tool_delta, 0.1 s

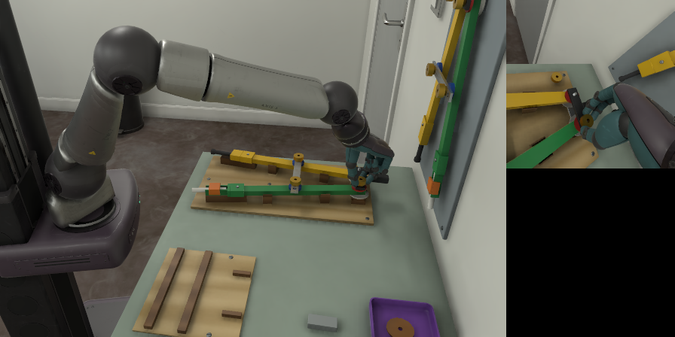R 226 529 775, -2 100 -1, 85 2 53, 15, tips 15 32 124, 24 63 125, 7 62 125, -10 40 61, -21 40 55. Base. Camera 593, 0 54 84, 100 1 0

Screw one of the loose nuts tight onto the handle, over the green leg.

R501502496498500547486t502516495i499492498m499491496r500501497l500500499 B500500500
